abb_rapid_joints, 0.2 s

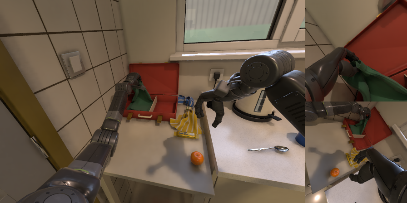R joints 92 -6 -53 72 70 -86 2, 490 172 1053, 0 0 -100, 36 93 0, 46, tips 15 17 124, 24 77 125, 6 78 125, -10 40 66, -21 39 60. L joints 55 45 10 55 27 -27 -7, 657 717 1021, 65 40 -64, -56 -31 -77, 0, tips 16 -41 123, 24 -57 125, 5 -56 125, -10 -43 56, -22 -42 51. Torso joints 225. Base. Head 42 25. Camera 117 66 1337, 62 61 -50, 67 -74 -7
T_ROB_R: MoveAbsJ [91.8,-6.4,-53.1,71.8,70.4,-86.5,2.3], vmax, fine, tool0;
T_ROB_R: g_MoveTo 45.8;
T_ROB_R: Set_thumb [14.7,16.6,124.4];
T_ROB_R: Set_index [23.6,77.1,125.5];
T_ROB_R: Set_middle [6.3,77.5,125.4];
T_ROB_R: Set_ring [-9.8,39.8,66.5];
T_ROB_R: Set_little [-21.0,39.3,59.8];
T_ROB_L: MoveAbsJ [54.9,44.7,9.6,55.2,27.2,-26.8,-6.8], vmax, fine, tool0;
T_ROB_L: g_MoveTo 0.4;
T_ROB_L: Set_thumb [15.5,-41.2,122.9];
T_ROB_L: Set_index [24.2,-57.0,125.0];
T_ROB_L: Set_middle [5.2,-56.3,124.9];
T_ROB_L: Set_ring [-10.0,-42.7,56.0];
T_ROB_L: Set_little [-21.8,-41.9,50.6];
Set_torso [225.3];
Set_base [0.0,0.0,0.0];
Set_head [42.3,25.3];

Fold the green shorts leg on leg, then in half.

T_ROB_R: g_MoveTo 45.7;
T_ROB_R: Set_thumb [14.7,16.7,124.4];
T_ROB_R: Set_index [23.6,76.9,125.5];
T_ROB_R: Set_middle [6.3,77.4,125.4];
T_ROB_R: Set_little [-20.7,39.3,59.9];
T_ROB_L: MoveAbsJ [55.2,45.2,6.9,52.7,32.0,-22.9,-10.1], vmax, fine, tool0;
T_ROB_L: g_MoveTo 0.0;
T_ROB_L: Set_thumb [16.9,-56.3,116.7];
T_ROB_L: Set_index [21.6,-48.2,121.3];
T_ROB_L: Set_middle [5.2,-48.4,121.2];
T_ROB_L: Set_ring [-10.1,-43.0,55.9];
T_ROB_L: Set_little [-21.4,-41.6,50.9];
